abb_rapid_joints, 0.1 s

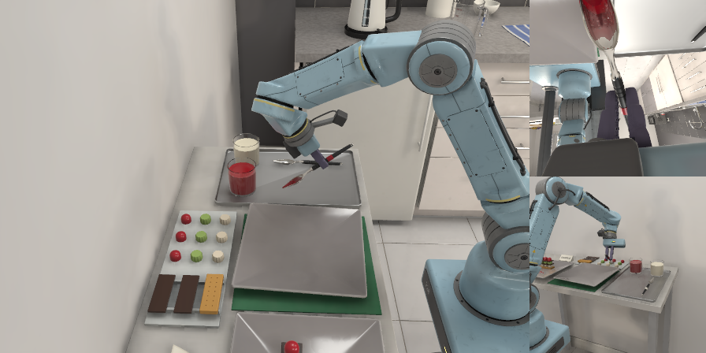R joints 9 25 -11 96 -46 106 -63, 438 -171 137, -54 -13 -83, 23 -97 0, 9. Torso joints 434. Camera 507 718 728, 6 -81 -58, -100 -6 -2
MoveAbsJ [8.6,25.5,-11.4,96.3,-46.4,105.7,-63.0], vmax, fine, tool0;
g_MoveTo 9.3;
Set_torso [434.0];

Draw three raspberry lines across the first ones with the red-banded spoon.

MoveAbsJ [6.4,21.6,-11.2,105.1,-41.2,102.8,-53.0], vmax, fine, tool0;
g_MoveTo 0.4;
